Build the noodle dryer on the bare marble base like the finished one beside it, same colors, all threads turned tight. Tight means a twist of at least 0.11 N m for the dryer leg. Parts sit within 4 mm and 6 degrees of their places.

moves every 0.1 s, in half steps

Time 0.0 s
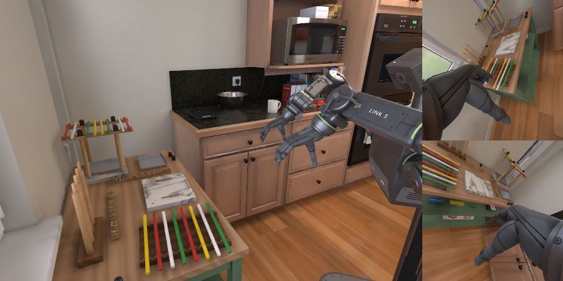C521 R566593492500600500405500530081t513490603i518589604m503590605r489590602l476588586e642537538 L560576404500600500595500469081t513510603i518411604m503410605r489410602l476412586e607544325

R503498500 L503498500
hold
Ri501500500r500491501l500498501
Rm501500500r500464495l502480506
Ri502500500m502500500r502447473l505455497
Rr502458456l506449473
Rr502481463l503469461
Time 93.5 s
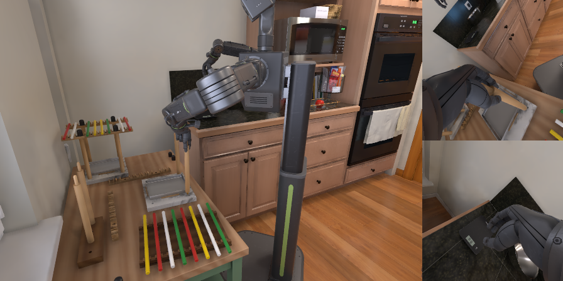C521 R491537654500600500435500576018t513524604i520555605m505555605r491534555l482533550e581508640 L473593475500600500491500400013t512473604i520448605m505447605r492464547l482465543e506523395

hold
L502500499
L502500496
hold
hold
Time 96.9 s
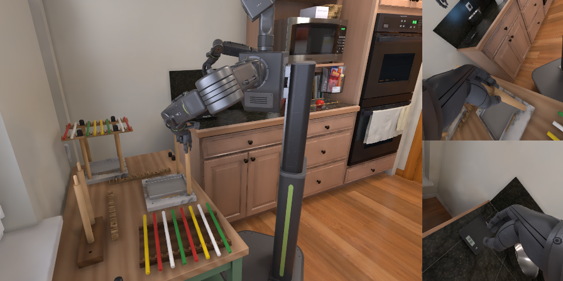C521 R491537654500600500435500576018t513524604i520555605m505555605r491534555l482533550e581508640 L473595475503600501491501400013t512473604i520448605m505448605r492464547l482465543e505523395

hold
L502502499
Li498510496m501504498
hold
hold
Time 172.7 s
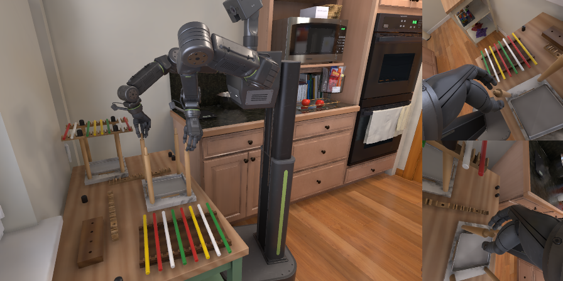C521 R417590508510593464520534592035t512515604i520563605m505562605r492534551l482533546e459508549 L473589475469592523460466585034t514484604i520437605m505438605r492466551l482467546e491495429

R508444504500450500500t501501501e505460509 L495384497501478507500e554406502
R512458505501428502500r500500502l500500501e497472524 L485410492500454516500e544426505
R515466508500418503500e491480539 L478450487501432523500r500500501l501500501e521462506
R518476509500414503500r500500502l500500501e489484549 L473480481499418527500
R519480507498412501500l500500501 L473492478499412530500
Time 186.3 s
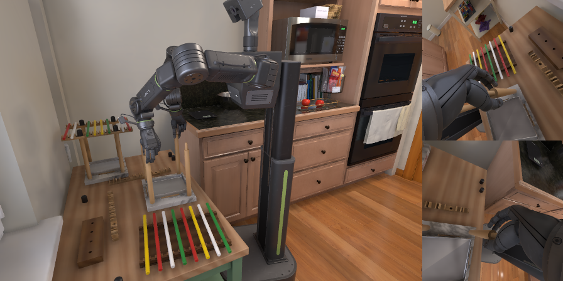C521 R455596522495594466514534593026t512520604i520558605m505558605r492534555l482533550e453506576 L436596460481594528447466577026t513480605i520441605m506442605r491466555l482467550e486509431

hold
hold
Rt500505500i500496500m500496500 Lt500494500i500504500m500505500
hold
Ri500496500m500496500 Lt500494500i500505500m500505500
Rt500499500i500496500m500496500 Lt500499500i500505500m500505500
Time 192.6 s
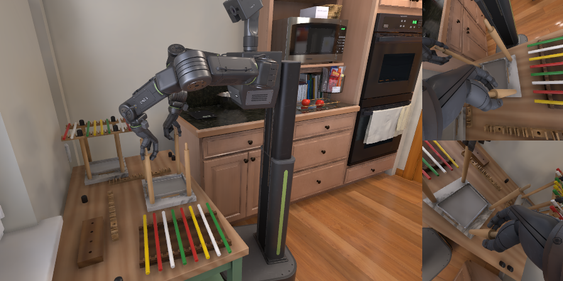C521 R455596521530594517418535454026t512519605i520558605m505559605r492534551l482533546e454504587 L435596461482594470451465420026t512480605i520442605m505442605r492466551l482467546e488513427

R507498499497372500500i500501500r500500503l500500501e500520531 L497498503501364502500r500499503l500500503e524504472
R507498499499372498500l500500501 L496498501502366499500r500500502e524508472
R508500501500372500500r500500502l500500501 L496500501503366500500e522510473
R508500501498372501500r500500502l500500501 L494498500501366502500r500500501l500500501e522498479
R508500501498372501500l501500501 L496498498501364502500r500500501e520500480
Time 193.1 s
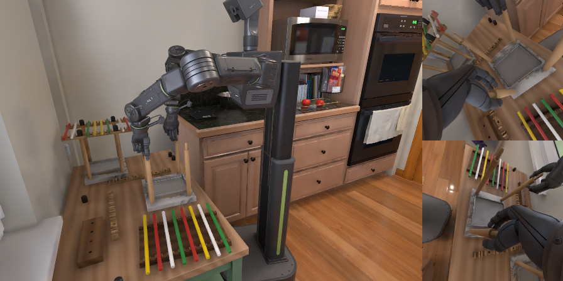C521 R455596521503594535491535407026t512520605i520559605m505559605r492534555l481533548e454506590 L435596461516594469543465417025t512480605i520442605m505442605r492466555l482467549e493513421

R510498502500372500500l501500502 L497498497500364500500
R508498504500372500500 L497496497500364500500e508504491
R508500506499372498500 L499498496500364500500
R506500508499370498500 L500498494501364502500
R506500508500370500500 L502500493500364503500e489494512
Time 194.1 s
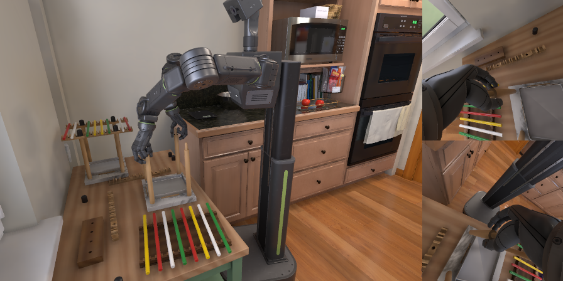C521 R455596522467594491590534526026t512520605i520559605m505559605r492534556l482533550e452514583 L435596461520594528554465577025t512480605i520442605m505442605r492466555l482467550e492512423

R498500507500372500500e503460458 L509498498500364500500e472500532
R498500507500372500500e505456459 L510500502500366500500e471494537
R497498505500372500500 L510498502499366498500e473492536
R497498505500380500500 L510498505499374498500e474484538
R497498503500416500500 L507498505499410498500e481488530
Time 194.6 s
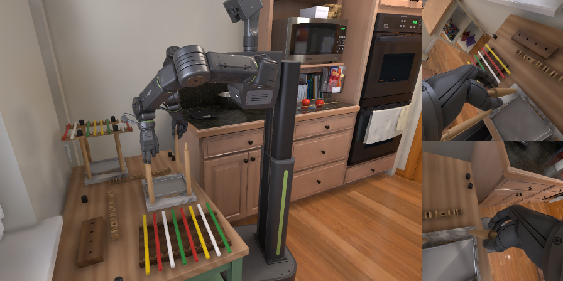C521 R455596522489594467531534589026t512520605i520559605m505559605r492534556l482533550e453507576 L436596460487594532463465586025t512480605i520442605m505442605r492466555l482467550e486510430

hold
hold
L503498500500498500500
hold
hold
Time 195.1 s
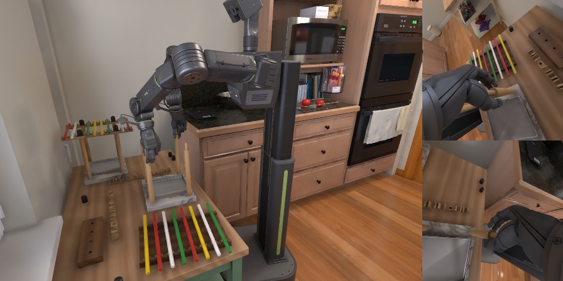C521 R455596522495594466514534593026t512520605i520559605m505559605r492534556l482533550e453506575 L436596460481594528447466577025t512480605i520442605m505442605r492466555l482467550e485509431

hold
hold
Rt500506500i500496500m500495500 Lt500494500i500504501m500505500
hold
Rt500505500i500496500m500495500 Lt500494500i500505500m500505500
Rt500500499i500496500m500495500 Lt500499500m500505500
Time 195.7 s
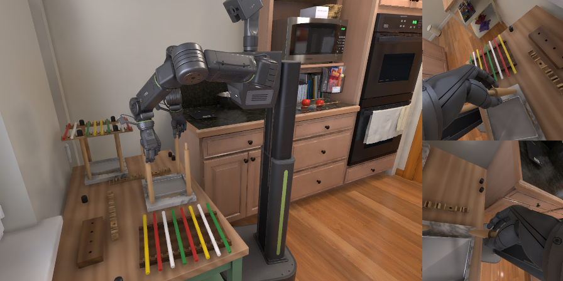C521 R455596522495594466514534593019t512523605i520554605m505554606r492534556l482533550e453506575 L436596460481594529447466577018t512476605i520445606m505447605r492466555l482467550e485509431

Ri500496500m500495500 Li500502499m500505500
Ri500496500m500500499 Lt501493498i499504499m500502499
Ri500495500 Lt501486496i499505499m500503498r500500498l501500498
Rt500503500i500499500m500497499 Lt501485496i499506499m499504497
Rt501508499i499498499m500494499r500500499l500500499 Lt501487496m499506497r500500497
Rm500495499r500500497l500500498 Li499507498l500500498
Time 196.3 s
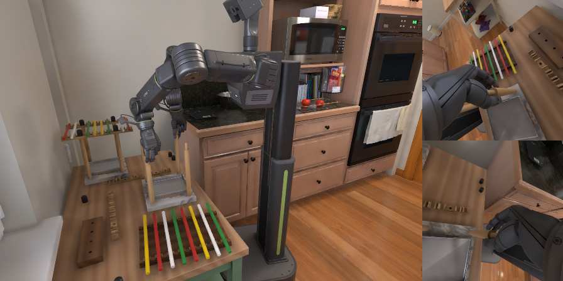C521 R455596522495594466514534593017t512522605i520551605m505552605r492534555l482533549e453506575 L436596461481594528447466578015t512474605i520446606m505447605r492466553l483467548e485509432

R504498502500522500500t501509498i499497499m500495498 L500498500501524502500r500500498
R506500500500564500500t501510498i499496499m500494498l501500498 L499500498501568502500
R507500499498602501500t501511497r500500498l501500498e498510507 L496498498501608502500t501486496i498508498r500500498l500500498e511490488
R507500496498622501500m500493497r500500498 L494498500498630501500r500500498
R507500496500628500500t501512497i499496498r500500498l500500498e499506514 L494498502498636501500r500500498
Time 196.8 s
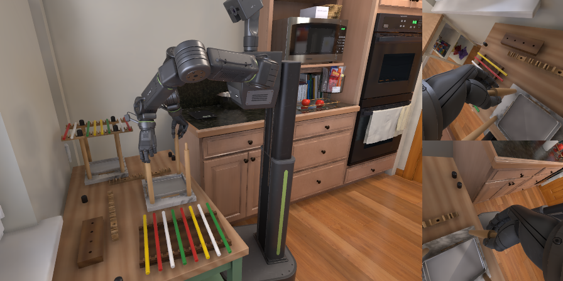C521 R455596522477594475563534569016t512522604i520551605m506552605r492534551l483533546e453507576 L435596460501594534503466594015t512474605i520446606m504447605r492466550l482467545e487507430

R505500496500630500500t501514496i499495498m499492497r500500498l500500498e499506517 L494500505500638500500t501485495i499508497m501506498r500500498l500499498e526520462
R503500495500630500500t502515496m499491496r500500498 L494500505500636500500i499509497e532534454
R502500493500630500500r500500498l500500498 L494500505500636500500t502484495m500507497r499499498e530534459
R500500494498630501500r500501498 L495500510501636502500m500507497l500499499e524514472
R499500496498630501500l500501499 L496498511501636502500
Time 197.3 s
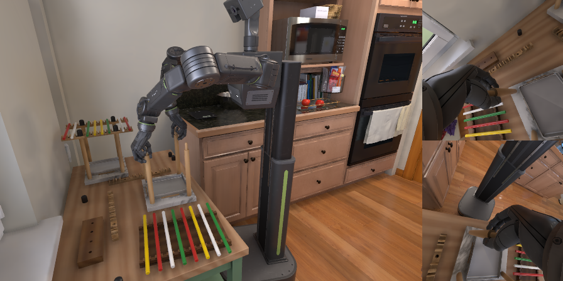C521 R456596521466594503594534494016t513523604i520551605m505552605r492534549l482533544e453507580 L435596460528594519577466554015t511474605i521447605m505447605r491465548l482466543e493511422

R497500497498628501500 L499498511502636499500t502488497i499506499m501505499r500499499
R496500498500628500500e503494531 L500498513502636499500t503487496i498507498m500506498
R494500500500628500500r500501499l500501499e502504540 L503500513500638500500t503485496i498508498
R496500501498630501500e503504534 L504500515500638500500t503483495i498509497m500507497r500499500
R494500502498630501500e503506534 L506500513500636500500
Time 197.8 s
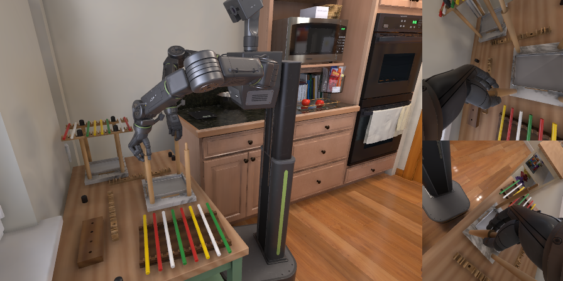C521 R455596521486594531539534415016t513523604i520551605m505552605r492535547l482535542e454506587 L435596461529594482581466452015t511475605i520447606m504447605r492464547l482465543e496513419

R495500504501630502500e502512530 L508500512502636499500
R494500505500628500500 L511498509500636497500
R494500505501630502500t500513496m500490496r499501500 L512498508500638497500
R494500508501630502500e500500500 L512498508499638498500e478530521
R496500508501630502500e497518503 L512500505499638498500e472518526
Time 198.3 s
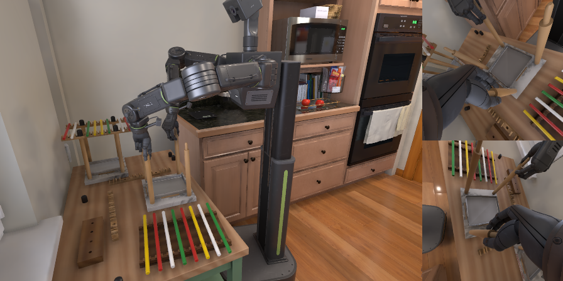C521 R454596521516594531459535416016t513523604i520551605m506552605r491536547l482535542e454507591 L435597461503594466510466407015t511475605i520447605m505448605r492464547l482465543e494520420

R498500510501630502500e496526501 L513500502499638498500e471508530
R499500511501630502500e495528494 L513498502499638498500e472504532
R500500513501630502500e496520483 L513498500499638498500e469486534
R502500512501628502500e495510473 L512498498499636498500e465470540
R505500512503628500500e495500463 L509498495499636498500e471462540
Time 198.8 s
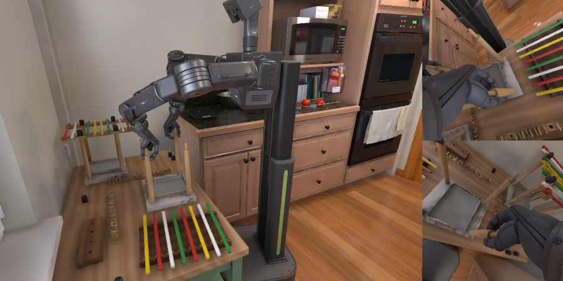C521 R454596521534594504407535487016t512523604i520551605m506552605r491536547l482535542e453511590 L435597461472594480425466444015t512475605i520447605m505448605r492464547l482465543e488519426

R505500512503628500500e497480447 L507498496497636500500e474466535
R506500510502630499500e499472443 L506498495497638500500e481472530
R508500509500630500500e502468443 L505498493497638500500e487478522
R506500508500606500500e502476456 L503498495497612500500e493486514
R505500506500564500500 L503498497498568501500
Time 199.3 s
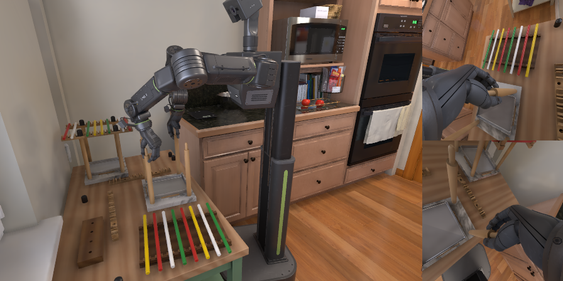C521 R454596522522594473439534572016t512523604i520550605m506552605r491536547l482535542e453506579 L436597461469594514414466538015t513475605i520447605m505448605r492464547l482465543e485512431

R504498502502526499500
R504498502
hold
R504500502500500500500 L503498500500500500500
hold
hold
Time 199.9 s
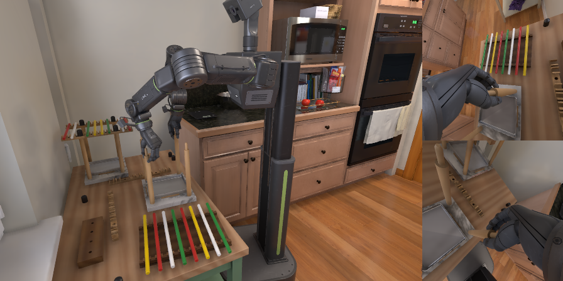C521 R454596522520594473444534576016t512523604i520550605m506552605r491536547l482535542e453505577 L436597461470594516417466544015t512475605i520447605m505448605r492464547l482465543e485512431

Rt502515496i500496499m499490495 Lt501483494m500505498
R504498502500498500500t501507498i500498499m499495498 L503498500500498500500t500491498i499504499m500503499
R501498502499494498500t499500500i499500500m500500501 L503498500500494500500t501500500i500501500m500501500
R501498502497490500500t499499500i499501500m500501500 L503498503498490501500t500501500i500499500m500499500
R501500502498488501500t499498500i500501500m501502500 L503498503500488503500t501501500i500498500m500498500
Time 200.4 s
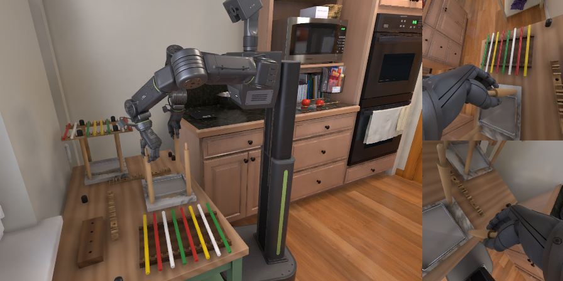C521 R454596522521594473442534574018t512521605i520552605m506552606r491536547l482535542e453505578 L436597461470594515416466542017t512477605i520446606m505448605r492464547l482465543e485512431

R503500500500468500500t500498500i500502500m500503500 L504500505501466502500t501501500i500497500m500497500
R500500497500430500500t500498500i500503500m500504500e501490507 L504500505501428502500t501502500i500497500m500496500e500508503
R499498496500396500500t500498500i500503500 L504500507500392500500t500504499i500496499m500496500r500502502l500501503
R499498496500378500500t500500499e504482520 L502498509500372500500t500503499r500502503e500506497
R500498494500374500500t500501500i500503500m500503500r500500501l500499503e501500536 L501498510500366500500t500501500i500499500r500501505l500501505e504506492
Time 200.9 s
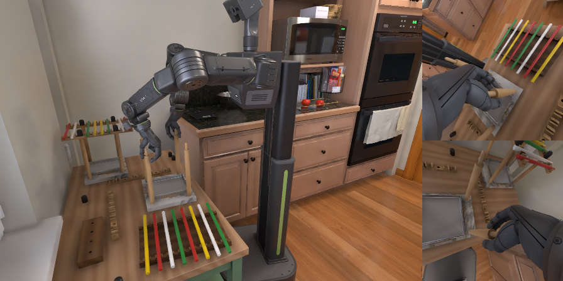C521 R454596522532594488412534534025t512519604i520555605m506556605r491536547l482535542e454503580 L436597461466594497407466490026t512480604i520441605m505443605r492465549l482466545e485513431

R503500495500372500500r500498505 L498498507500364500500m500499500e507504489
R503500495498372501500i500502500r500499504l500498505e501516544 L498498507500364500500t500499500r500500502
R505498496498372501500l500499502e501518544 L497498505500366500500r500500502e519508476
R505498496500372500500i500501500r500500502l500500501 L497498505501366502500l501500501
R507498496500372500500l501500501e500518531 L497498503501366502500r500500502
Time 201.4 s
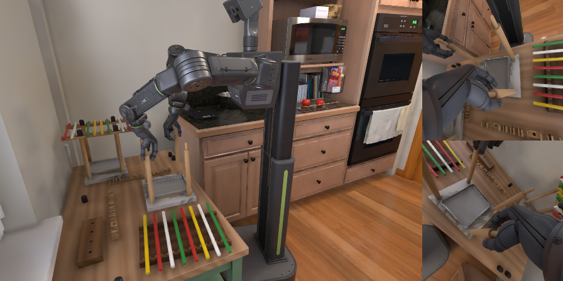C521 R455596521528594520423535447026t512520605i520558605m506559605r491535552l481533547e454505588 L435597461485594468460465415026t513480605i520442605m505442605r492466553l482466549e488514426

R507500496500372500500r500500502e501512520 L496498501501366502500e521498472
R509500498499372498500r500500502 L496498501503366500500r500500501l500501501e525500474
R508500501499372498500l500500501 L496498501503364500500e525504474
R508498501498372501500l500500501 L496498498501364502500r500501501e520508478
R507498502498372501500r500500501l500500501 L496498498500364500500e519504482
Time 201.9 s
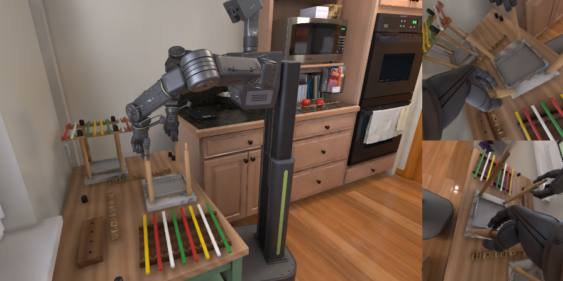C521 R455597521504594535491535407026t512520605i520558605m506559605r491534554l482533548e454506590 L435597461516594469543465417026t512480605i520442605m505442605r492466555l482467550e494513421

R508498504498372501500l500500501 L497498497500364500500e511506488
R508500506500372500500r500499501 L499498496501364502500
R506500508500372500500 L499498496501364502500
R506500508500370500500l501500501 L500498494501364502500e491488511
R506500508500370500500 L502498496500364500500
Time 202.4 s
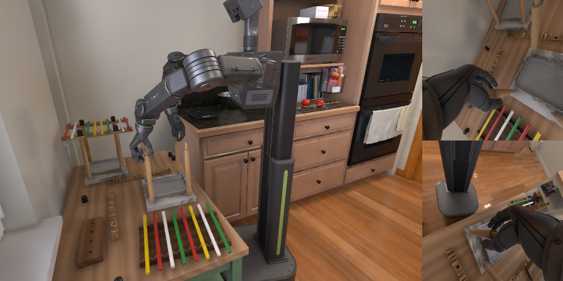C521 R455597521472594520577535447026t512520605i520559605m506559605r491534556l482533550e453514589 L435597461535594501594465503026t512480605i520442605m505442605r492467556l482467550e495513419

R504498507500370500500e496514467 L503498495498364501500
R502498509500372500500e497498466 L506498495498364501500
R501498507500372500500e497492463 L507498496498366501500e477502525
R501500507500372500500e499478459 L509498498500366500500e473496530
R498500507500372500500e502472459 L510498499500364500500e469494534
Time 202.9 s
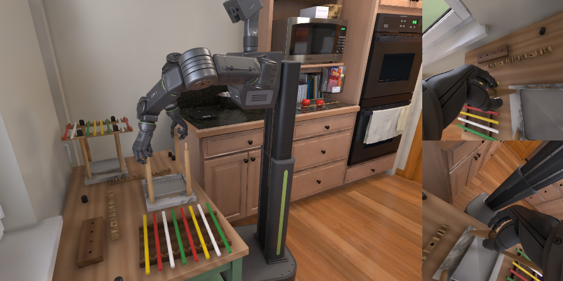C521 R455596522468594487588534534026t512520605i520559605m506559605r491534556l482533550e452514582 L435597460517594530546466582026t512480605i520442605m505442605r492467556l482467550e491512423

R498500507500372500500e503466461 L508500501500364500500e472500532
R495498507501372502500e506462464 L510500502500364500500e472496535
R497498505501372502500e505468472 L511500504500366500500e473488539
R497498505501396502500 L508498504500390500500e476482536
R500498503500438500500 L505496503499434498500
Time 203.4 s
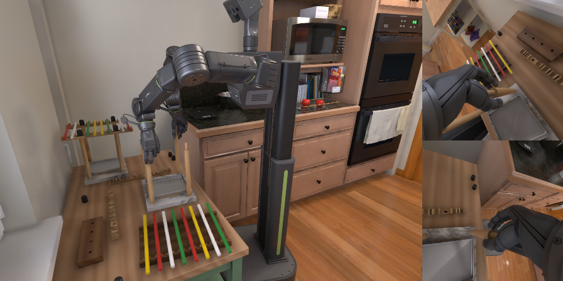C521 R455596522491594467524534591026t512520605i520559605m506559605r491534556l482533550e453506575 L436597461484594531457465583026t512480605i520442605m505442605r492467556l482467550e486509430

hold
R501500502500494500500
hold
hold
Rt500505500i500496500m499495500 Lt500495500i500505500m500504500
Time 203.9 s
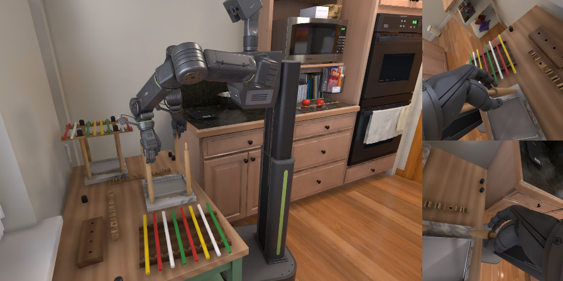C521 R455597522495594466513534593026t512520605i520558605m506559605r491534556l482533550e453506575 L436597461481594528447466578025t512480605i520442605m505442605r492467556l482467550e485508432

hold
Rt500501500i500496500m500494500 Lt500495500i500505500m501504500
Ri500496500m500495500 Lt500501500i500501500m501504501
Ri500496501m500495500 Lt500501500m500504501
Ri500496500m500494500 Lm500505500
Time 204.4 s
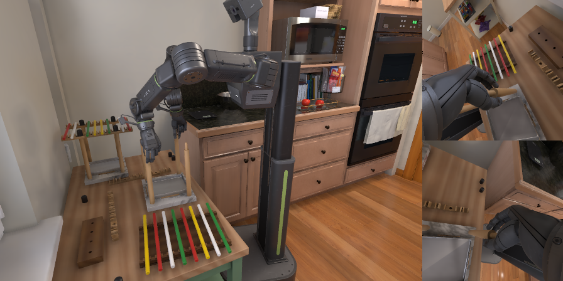C521 R455597522495594466513534593019t512520605i520552606m505551606r491534556l482533550e453506575 L436597460481594528447466578019t512478605i520445606m505448606r492467556l482467550e485508432

Ri500494500m500499500 Lt500495499i499504499m500502499
Ri500493500m500500499 Lt501489497i499506498m500504497r500499498l500499499
Rt501506499i500498499m500496498 Lt501484495i499508497m499507496r500500497l501500498
Rt501512497i499496497m500493497r500500498l500500498 Lm499508496l501500498
R503498500t501514496i498496497m500493497 Lt502488497i499507498m500507497r500500498l501500498
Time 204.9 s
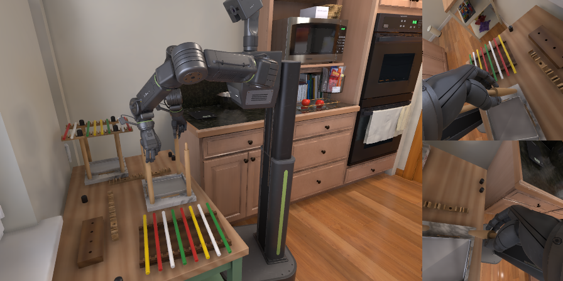C521 R455597522495594466514534593016t512521605i520549605m506551606r491533555l482533549e453506575 L436597461482594528447466578015t512475604i521446605m505448605r492467553l482467548e485508432

Rt501513497m499492497r500500497 Lr500500498l501500498
R503498500500524500500l501500498 L500498500501524502500i498508498r500500498
R506498500500566500500r500500498e498510504 L496498498501568502500t501486496i498509498r500500498l500500498
R509500498498604501500r500500498l501500498 L493498498501608502500r500500498l500500498
R507500496498622501500e499510511 L492498499498630501500r500500498e513490484
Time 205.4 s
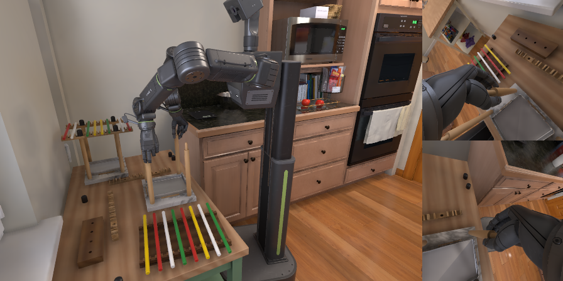C521 R456597522482594471549534580016t513522604i519550605m505550606r492533552l483533546e453507575 L436597460495594534483465592015t512475604i520446606m505448605r492467550l482467545e486508430

R507500496500628500500r500500498l500500498e497508515 L491500502498636501500r500499498l500499498e521502475
R505498496500628500500e500504518 L491500505501638502500e526518462
R503500495498630501500i499494499r500500498l500500498 L492500506501638502500e530528459
R500500494498630501500i500495498r500501498l500501498e501496526 L494500508501640502500e533536456
R499500496498630501500t500513497i499494498 L495498512501640502500t503486496r499499499l500499499e532536460
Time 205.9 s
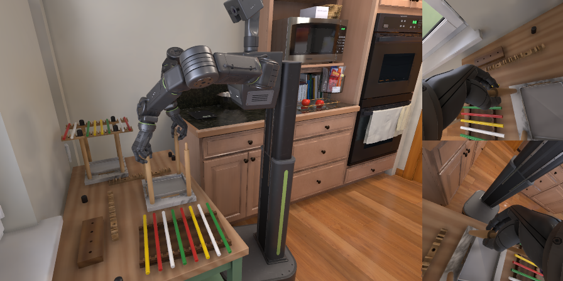C521 R456597521466594499594534504016t513522604i520549605m505551606r492534549l482534544e453508579 L435597460526594522571465562015t511475604i520447606m505448605r492466548l482466543e492511423

R497500497498628501500t500515496i499494498m500491496r500501499 L496498514500638500500e524524472
R497500497498628501500t501516496i499493498m500489496r500501499l500501499e502490527 L499500514501638502500e518514484
R497500500498628501500e504498533 L500500516501638502500e510512487
R496500501498630501500r500501499e503504537 L503500516500638500500e506514492
R494500502500630500500m500490496e501510536 L504500515500638500500e502520499
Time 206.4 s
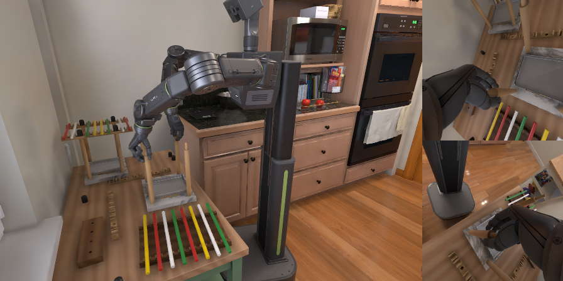C521 R455597520480594528555534424015t512522605i521549605m505551606r492535547l482535542e454506585 L435597460533594489589465471015t511475604i520447606m505448605r491465547l482465543e496514418

R494500502500630500500e502510533 L507498515500638500500e497526503
R494500505501628502500e502516530 L509500514502638499500e494532505
R495500507501628502500e501514520 L512498511502640499500e488532510
R496500508501630502500e501510510 L513498510502640499500e482530516
R496502511501630502500e500508506 L515500508502640499500e478528521
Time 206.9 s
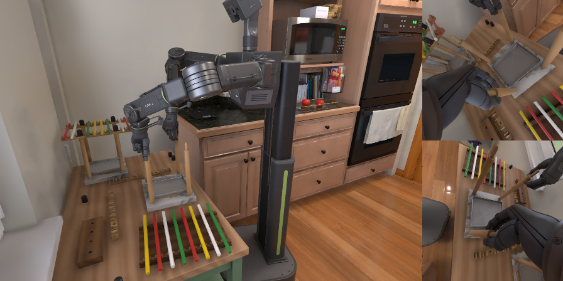C521 R455596520513594532468534412015t512523605i521550606m506552606r492535547l482535542e454508592 L434597461507594466520466408015t512475604i520447606m505448605r491465547l482465543e495520419

R498502510501630502500e497514500 L515500506499638498500e474518525
R499502511501630502500e496520493 L515500503499638498500e472512532
R500502513501630502500e495522488 L514500501499638498500e469500534
R502500512503630500500e494520481 L513500500499638498500t504485495m500505498r500499499e467482538
R503500513503628500500e494512471 L513498497499638498500e467468544
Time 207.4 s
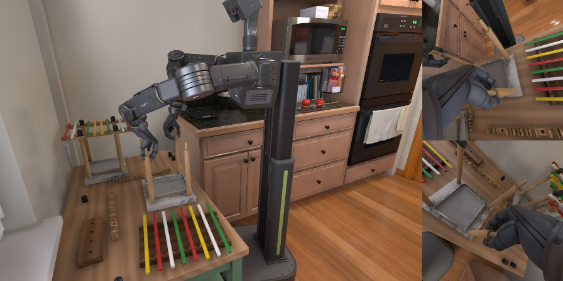C521 R454597521534594507409534478015t512523605i521550606m506552606r492535547l482535542e453511591 L435597461474594477432466436015t512475604i520447605m505449605r491464547l482465543e489521425

R505500512503628500500e496500461 L512498495499638498500e467464538
R506502510503628500500t501514496i497492497m499488495r499501500e497480447 L508498494499638498500e474466535
R508500509502630499500e499474443 L506498492497638500500e482474528
R509500508502630499500e502468443 L504498492498638501500e489482518
R509500508502606499500e502476456 L502498493500612500500e495490510
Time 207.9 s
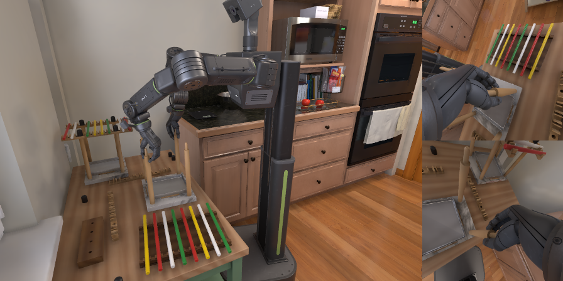C521 R454597522525594476431535563016t513522605i519550605m505551606r491536547l482535542e453507581 L436597461467594510410466527015t513475604i520447606m505449605r491464547l482465543e485513431

R507500505502564499500 L502498496500568500500
R505500503502526499500
Lt502485495i498509497m500504499
hold
hold
R504500499500494500500t500508498i500496499m500495498 L503500500500494500500t501492498i500505498m500502499
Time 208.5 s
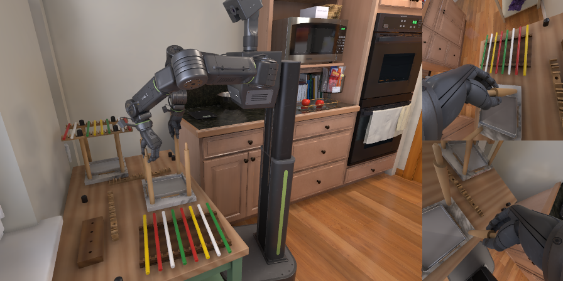C521 R454597522520594472445534576016t513522605i519550605m505550606r491536547l482535542e453506578 L436597461470594516417466545015t513475604i519447605m505449605r491464547l482465543e485513431

R504500499500490500500t500501500i500500501m500499500 L503500500500490500500t501500500i501500500m500500499
R503500500500488500500t500499500i500501500m500501500 L501500502500488503500t500501500i500499500m500499500
R503500500500480500500t500498500i499501500m500502500 L501498502500484503500t500501500i500498500m500498500
R502500499500448500500t500498500i499502499m500503500 L503498503501466502500t501502500i499497500m500497500
R500498497500408500500t500497500i500503500m500503500e503486513 L503498503500446500500t501502500i500497500m500496500
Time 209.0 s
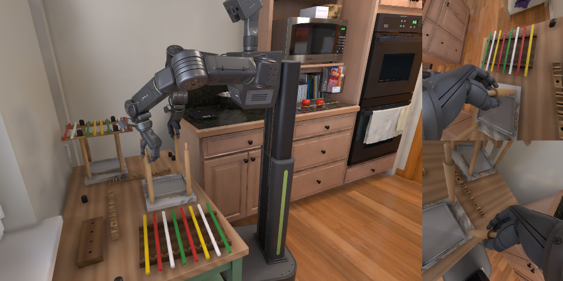C521 R454597522524594476434534567021t513519605i519552606m505553606r491536547l482535542e453505578 L436597461468594513413466535019t512478605i520444605m505447605r491464547l482465543e485513431

R499498496500380500500i500507499m500507499r500498502l500499503 L504498505500430500500t501503500i500497500m500496500
R500498494500370500500t500500499r501498503 L502498506500426500500t500502500m500496500r500501501l500500501e498508501
R500498494500370500500t500502500i500504500r500499505l500499505e501506538 L502498506500426500500t500501500
R503500495500370500500m500501500l500499503 L502500506500426500500m500498501r500500504l500501503
R503500495500370500500i501500500r500500502l500500501e499524548 L500498506500426500500r500501503l501503504
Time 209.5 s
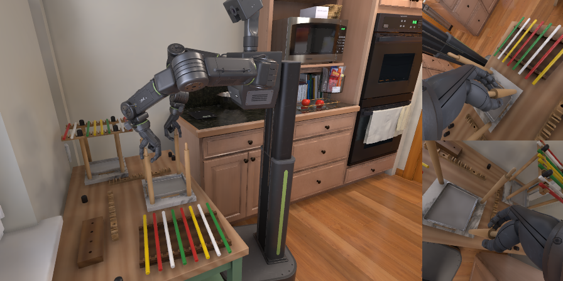C521 R455597521534594505407534487028t513519605i519559605m505559605r491534552l481533547e454504584 L436597461466594494407466485026t513480605i520442605m505442605r491465548l482465544e485514430

R505500496500368500500r500500502l501500501 L500500506500424500500r500501506l501502505
R506498495500368500500e501520536 L501498504501424502500l500500503e504498492
R507498496499368498500r500500502e501512523 L501498504501426502500r500500504l500500502
R509498498499368498500l500500501e501506510 L501498504500426500500l500500501
R509498498497368500500r500500501l500500501 L500498503500426500500l500500501
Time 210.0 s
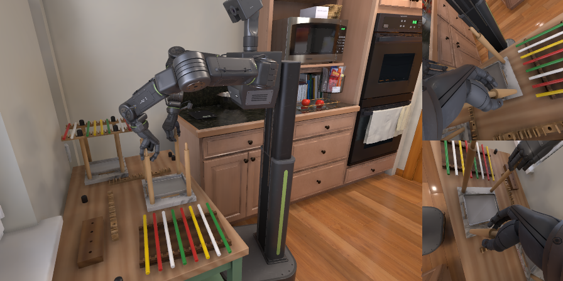C521 R455597521518594530453535419027t513520605i520559605m505559605r491534554l482533548e454506590 L436597461473594479427466441026t513480605i520442605m505441606r492466555l482467549e487514428

R507500499498370501500r500500501l500500501 L500498503500426500500
R508500501498370501500 L498498501500426500500
R508500504500368500500l500500501 L498498504500426500500e511508485
R510500505500366500500 L497498503501426502500
R508498506500366500500e494532484 L498498501501424502500
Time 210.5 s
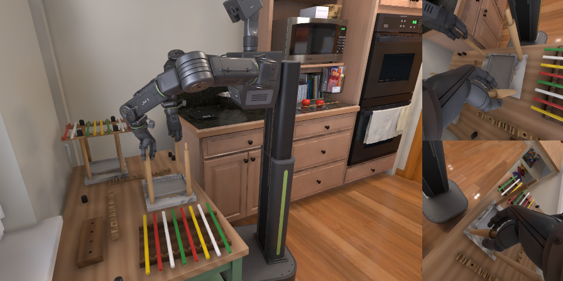C521 R455597521482594530550535421027t513520605i520559605m505559605r492534555l482533550e453511590 L435597461491594467475466410026t513480605i520442605m505441606r492466555l482467550e489514425

R508498506500368500500e495528478 L498500501500426500500
R506498508500368500500e495522473 L498498501500424500500e512500487
R505500509500376500500e496516474 L498498501500430500500
R502500506500412500500 L501498502501450502500
R503500503500454500500
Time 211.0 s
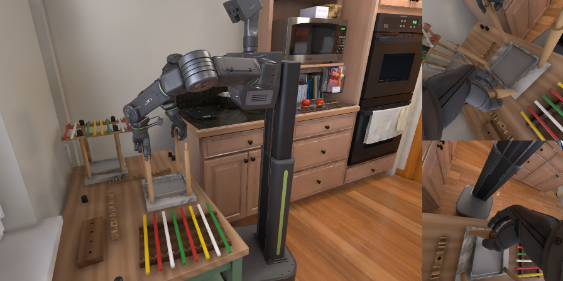C521 R456597522466594503594534492027t513520605i520559605m505559605r492534555l482533550e452515585 L435597461509594467524466409026t513480605i520442605m505441606r492466555l482467550e492513422

R501498502 L501498502
hold
hold
Rt499504500i500498500m500497500 Lt500497500i500503500m500503500
Rt499506500i500496500m500495500 Lt500495500i500505500m500506500
